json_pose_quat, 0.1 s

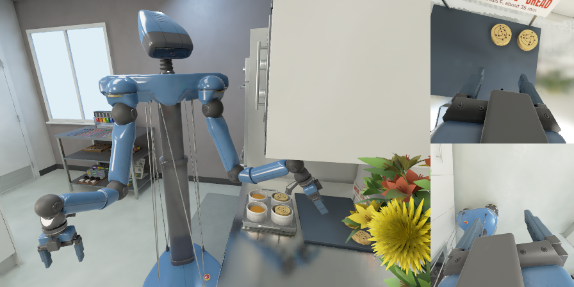R 474 -426 45, 0 0 -100, 0 -100 0, 94. L 499 610 104, 26 51 -82, 89 -46 0, 78. Base. Camera 1199 -26 663, -93 21 -30, 23 97 -2
{"right": {"position": [0.474, -0.426, 0.045], "rotation": [0.000, -1.000, 0.000, -0.001], "gripper": 0.094}, "left": {"position": [0.499, 0.610, 0.104], "rotation": [0.155, -0.815, -0.498, -0.254], "gripper": 0.078}, "base": [0.000, 0.000, 0.000]}

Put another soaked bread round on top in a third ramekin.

{"left": {"position": [0.517, 0.659, 0.093], "rotation": [0.169, -0.807, -0.493, -0.277]}}
